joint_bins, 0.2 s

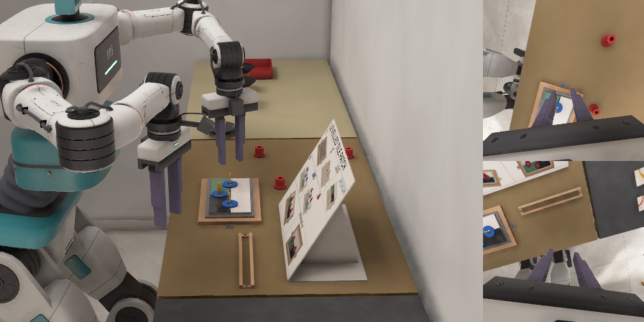R joints 94 58 -94 139 -89 88 -79, 294 -198 111, 0 0 -100, -33 -95 0, 51. L joints 86 54 -94 122 -96 85 10, 376 209 66, 0 0 -100, 85 53 0, 36. Torso joints 272. Base. Camera 577 -1612 822, -9 92 -39, 100 9 -1

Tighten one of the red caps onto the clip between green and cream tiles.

128 128 128 128 127 128 128 101 125 151 130 130 127 128 161 71 129 128 128 128
